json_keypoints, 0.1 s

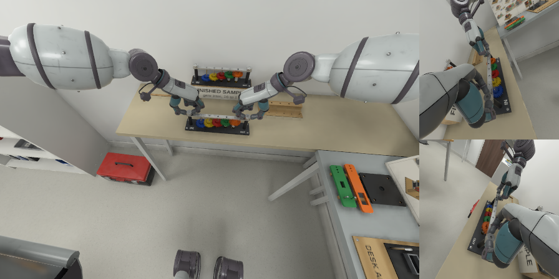R 651 -80 80, 0 -1 -100, 3 100 -1, 8, tips 25 38 132, 26 76 135, 8 56 78. L 639 164 79, 3 -1 -100, -32 95 -2, 7, tips 25 -39 133, 26 -77 135, 9 -56 78. Base. Camera 204 10 577, 53 8 -84, 15 -99 0
{"right": {"points": [651.1, -78.8, 200.1, 650.1, -93.8, 80.2, 651.0, -65.5, 80.0], "thumb": [25.4, 37.5, 132.5], "index": [26.3, 76.4, 135.4], "middle": [8.4, 56.1, 78.2]}, "left": {"points": [635.8, 165.5, 199.2, 634.8, 177.3, 79.0, 643.5, 151.4, 79.5], "thumb": [24.7, -38.7, 133.0], "index": [26.2, -77.3, 135.5], "middle": [9.0, -55.6, 78.4]}, "base": [0.0, 0.0, 0.000]}

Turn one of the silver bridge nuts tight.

{"right": {"points": [654.2, -80.0, 201.1, 651.1, -90.2, 81.2, 656.6, -71.0, 81.1], "thumb": [25.2, 48.3, 127.7], "index": [28.6, 63.5, 128.5], "middle": [8.5, 55.6, 78.7]}, "left": {"points": [638.0, 165.8, 199.2, 639.0, 174.2, 79.0, 640.6, 154.3, 79.3], "thumb": [25.5, -50.1, 127.7], "index": [28.5, -63.7, 128.8]}, "base": [0.2, -0.1, 0.000]}
